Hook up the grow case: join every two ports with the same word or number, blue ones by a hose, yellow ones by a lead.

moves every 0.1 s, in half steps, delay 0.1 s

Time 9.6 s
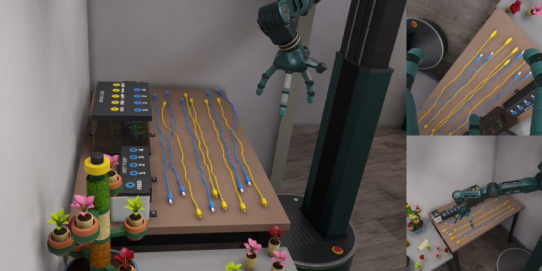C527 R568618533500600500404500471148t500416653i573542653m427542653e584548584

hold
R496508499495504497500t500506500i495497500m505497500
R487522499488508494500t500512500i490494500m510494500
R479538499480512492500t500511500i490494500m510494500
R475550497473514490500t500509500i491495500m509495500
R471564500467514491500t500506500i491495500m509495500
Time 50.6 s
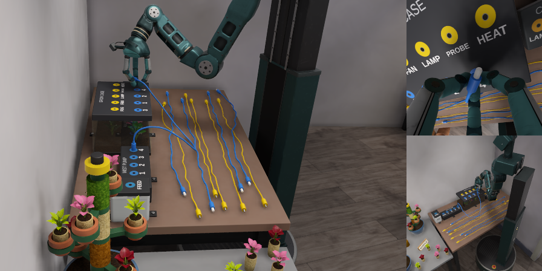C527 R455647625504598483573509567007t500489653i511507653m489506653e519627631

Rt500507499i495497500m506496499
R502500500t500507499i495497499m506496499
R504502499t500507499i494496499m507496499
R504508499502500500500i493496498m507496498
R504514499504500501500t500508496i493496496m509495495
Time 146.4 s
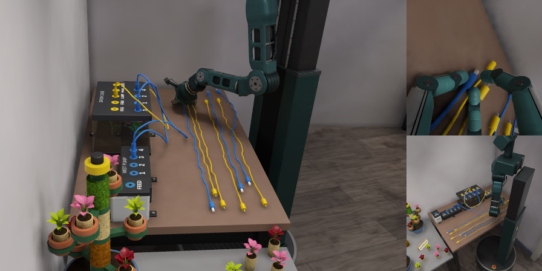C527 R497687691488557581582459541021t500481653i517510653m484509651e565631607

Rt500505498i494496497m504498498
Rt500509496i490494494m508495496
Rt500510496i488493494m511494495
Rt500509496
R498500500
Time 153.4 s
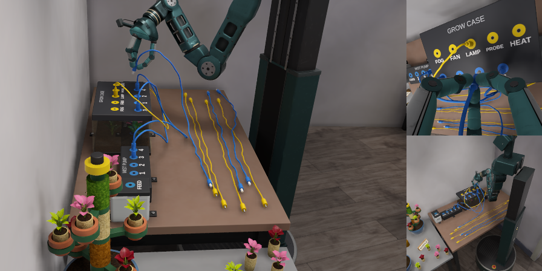C527 R455628615480593470557536574008t500489650i510506650m488507651e521628631

R503536479499478469500
R504544483502478471500
R504546489503482479500
R503544493503486485500
R503538497502492491500
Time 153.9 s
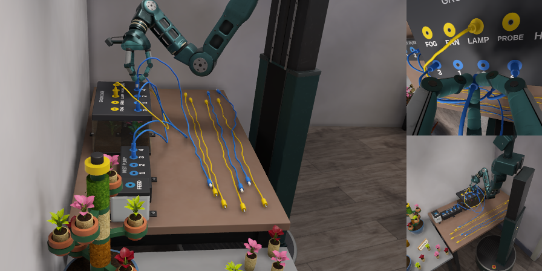C527 R456639610509595470550522584008t500489650i510506650m488507651e513625630

R502526500
R500514500
R500504500500500500500
hold
hold
R496504501503500503500t500517490i477487483m525486483
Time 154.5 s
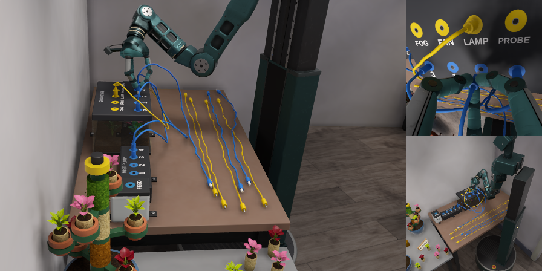C527 R457643610513595471548520586008t500489650i510506650m488507651e514625629

R492508502507500505500t500518489i476486482m526485481
R498510500t500519489i475486481
R504508499
R506508499
R504506499
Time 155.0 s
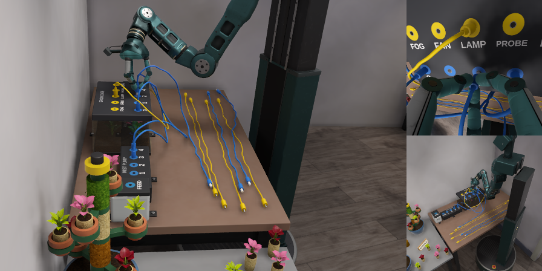C527 R456645610511596474548518586007t500489650i510506650m488507651e515626629

R502512500502500502500
R500516500
R500520498504500501500t500520487i473485479m528484479
R502524498506500501500t500523485i470483475m531482475
R502526498t500526482i468481471m534480470
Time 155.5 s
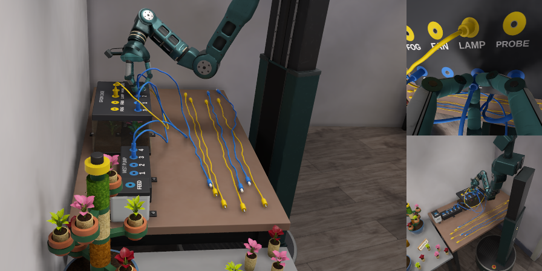C527 R457648610509597476547517586007t500489650i510506650m488507651e516627628

R502530500t500527481i466481469m535480469
R502530500502500498500
R502524498t500526482
R502508500
R500498500
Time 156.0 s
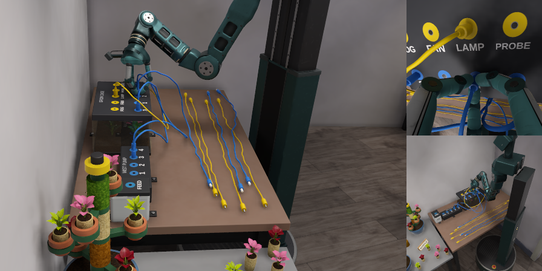C527 R457649610508597478547516587007t500490650i510506650m488507650e517627627

R500496500
hold
Rt500522486i471483477m530483476
Rt500521487i472484478m529483478
Rt500522486i471483476m530482476
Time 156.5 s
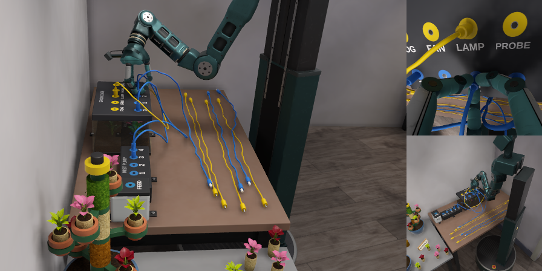C527 R457649610509597478547515587007t500490650i510506650m488507650e517627627

Rt500515491i479488484m523487484
Rt500500498i495497496m507496495
Rt500490502i508504502m494503501
R500498500t500488503i510506502m493504502
Rt500489503i510506502m492505502
Rt500496501i505503501m495503501
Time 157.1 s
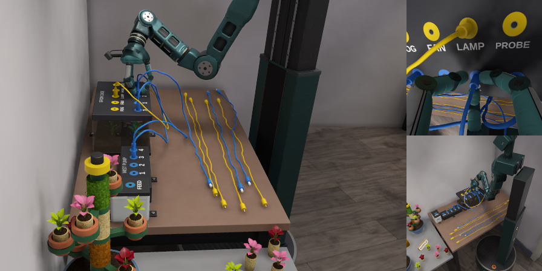C527 R457649610509597478547515587023t500479652i517510652m483510652e517627628

Ri501501500m499501500
R500498500t500498500i502501500m498501500
R499486504497502503500t500492500i507504500m493504500
R495468507495506505500t500487500i511506500m489507500
R490446519494514508500t500487500i512507500m488507500
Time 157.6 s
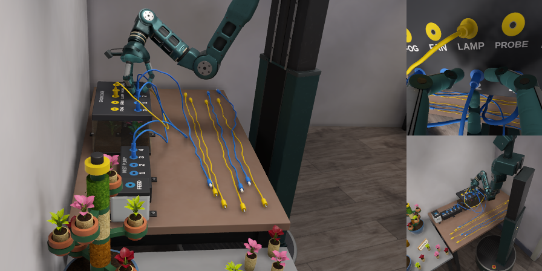C527 R456648610508597477547516587035t500474653i522513652m478513652e517627628

R486428528492520508500
R480412537491518506500
R477406536491510506500
R492430500493498506500
R512466454495488505500
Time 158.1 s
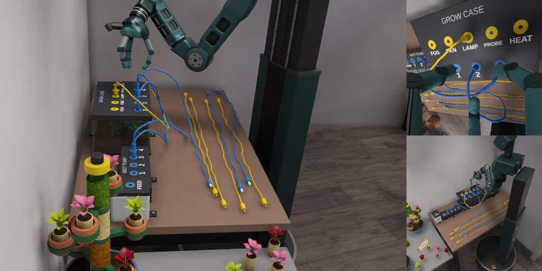C527 R452626618498595469556527578062t500461653i534520652m466520653e509622634

R531486419495478503500
R542494404493474504500t500504500i498499500m503499500
R549496401489472505500t500509500i493496500m507496500
R555500406489472505500t500513500i490494500m511494500
R560502411489472505500t500513500i490494500m511494500
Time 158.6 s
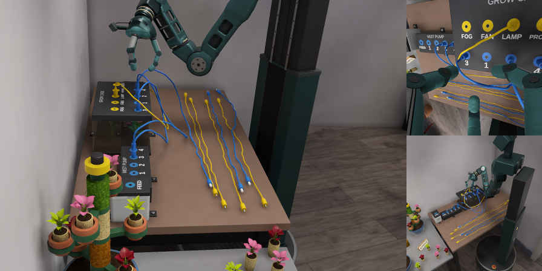C527 R461623596501593463538534586051t500467653i530518653m470517653e510624628

R565504414486470503500t500506500i491495500m506497500
R569506417486470503500t500504500i495497500m505497500
R575508422484470504500t500502499i499499499m502499499
R578510427484468502500t500507497i494497497m507496497
R581512431484468502500t500501500i498499500m502499500
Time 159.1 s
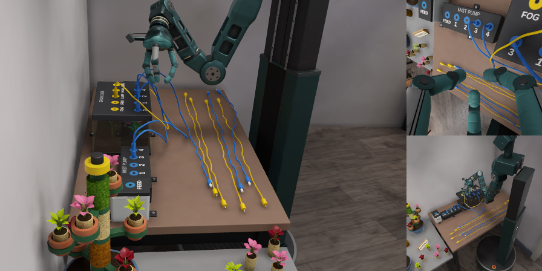C527 R478624576508589455516543589030t500477653i521512652m479512652e521629620

R584514436482468502500t500499501m500500501
R587516440480468500500t500497501
R586518444475468499500
R585524448473470500500
R580532453471476498500
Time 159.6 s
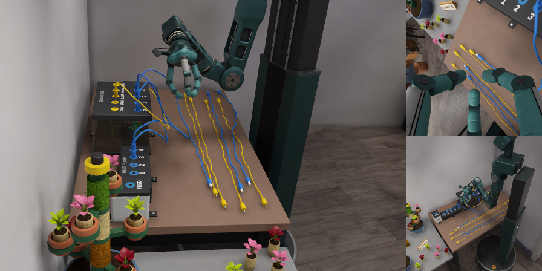C527 R502628558523579444488560579027t500478652i519511652m481511652e536633618

R574542457469480499500
R559562460467490499500
R543582464465498498500
R525598474469510499500
R509606484477518499500
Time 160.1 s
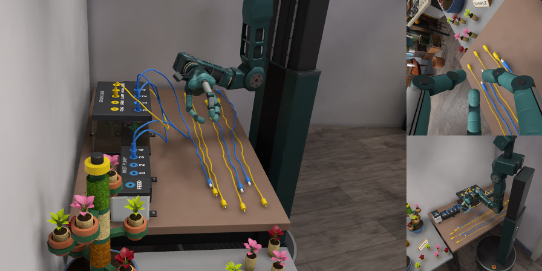C527 R519643547531560426482580557027t500478652i519511652m481511652e556633624

R498610492486522501500
R495608497492522502500
R496598499497520503500
R496584501499516504500
R498568500501510504500
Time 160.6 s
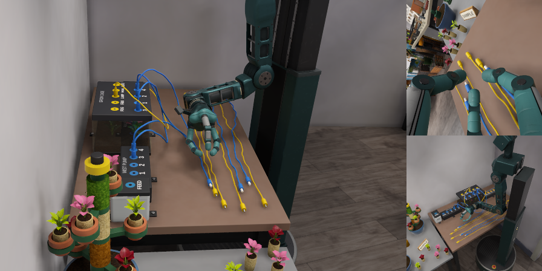C527 R518670545516552416491585551027t500478652i519511652m481511652e564632628

R500554498502506502500
R499538496
R499524496
R499512496
hold
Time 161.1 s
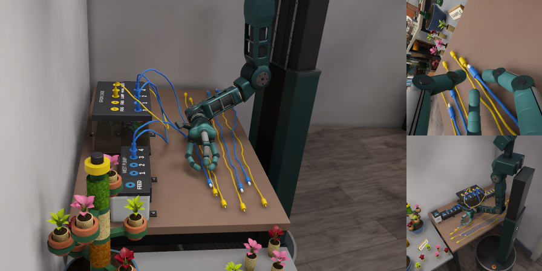C527 R518681545512553416492585552027t500478652i519511652m481511652e561633627

hold
hold
R508504488
R515510474
R519512467
R517512467500498500500
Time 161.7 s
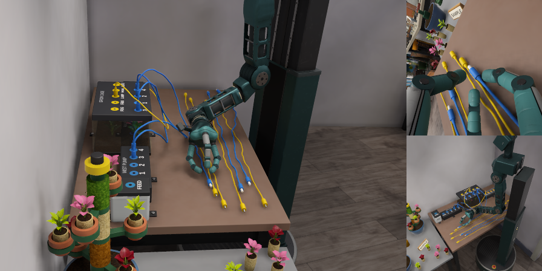C527 R519682542512553416492585553027t500478652i519511652m481511652e560633627

R512516473
R505518476
R503518485
R500514492
R499512496
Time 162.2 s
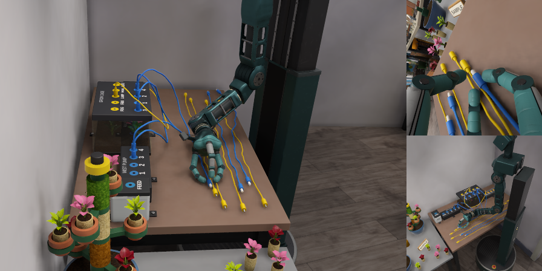C527 R522686535513553416492585552027t500478652i519511652m482510652e556633626

Rt500504500i496498500m502499501
hold
Rt500504500i496498500
Rt500501500i499499500m498501501
R498506498t500504498i494497497m503498499
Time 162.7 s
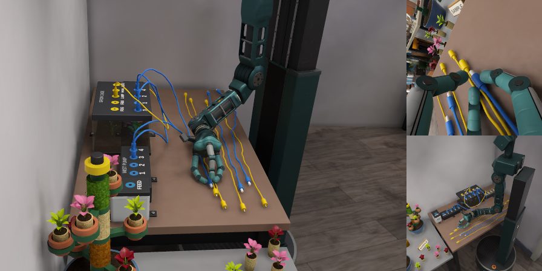C527 R523687535514553416492585552018t500482652i516509652m486508651e555633626

Rt500509496i488493494m509495496
Rt500513494i483490490m514492492
Rm513492493
Rm513492493
hold
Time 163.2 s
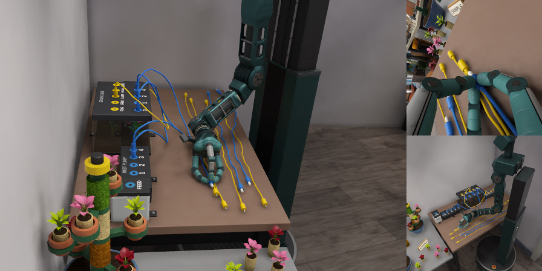C527 R522687535514553416492585552005t500494647i512507651m488507650e555633626

Rt500498502i488493494m510494495
Rt500500501i486492492m513493493
Rt500501500i485491492m514492493
Rt500502499i485491491
Rt500502499i484491491
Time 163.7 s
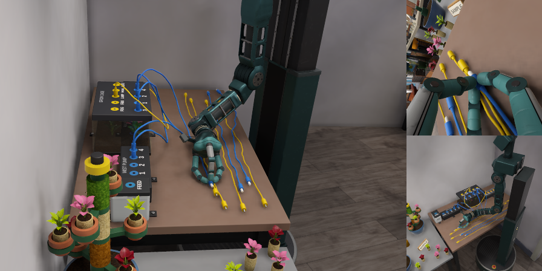C527 R522687535513553416492585552005t500495647i512507651m488507650e555633626

Rm514492492
hold
Rm515492492
R498500498
R498494498
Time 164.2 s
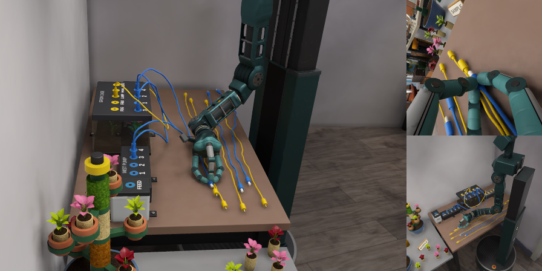C527 R522687535513553416492585552004t500496646i512507651m489507650e555633626

R498480500500500502500t500501500
R501464506
R501442504504498507500
R499420494510494516500
R495406477513492524500
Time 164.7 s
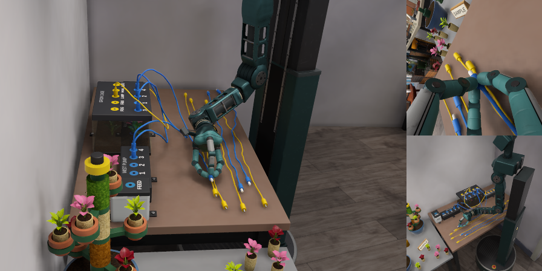C527 R522680535512555417490584554003t500497647i512507651m488507651e559633629

R486404458515490529500
R474412438514492534500
R459428425512494536500
R443450421508496537500
R431472421502498536500
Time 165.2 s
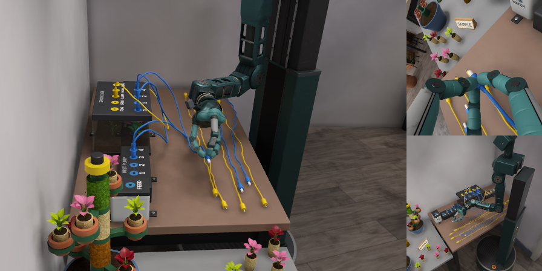C527 R517658523501566425465570562003t500497647i512507651m488507651e554633626

R421492423495500534500
R415508431489500533500
R417520443482500531500
R426528455476500528500
R437530467472500523500
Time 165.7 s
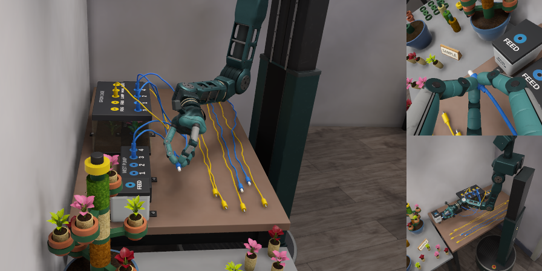C527 R499656506484561423446560559003t500497647i512507651m488507651e540632610

R448528477473498518500
R460524486478498513500
R472520492484498510500
R485512495
R494506499
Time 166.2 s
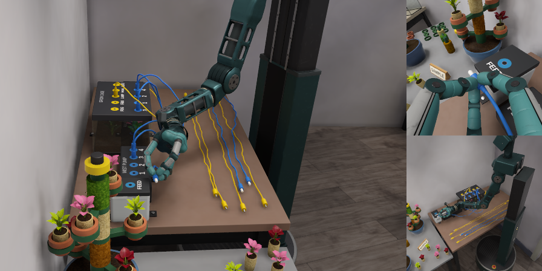C527 R484662498476539411435562544003t500497647i512507651m488507651e530629601

hold
hold
hold
R498504500t500498501i488493493m511494494
R496506499498500500500t500495502i491495495m508495496
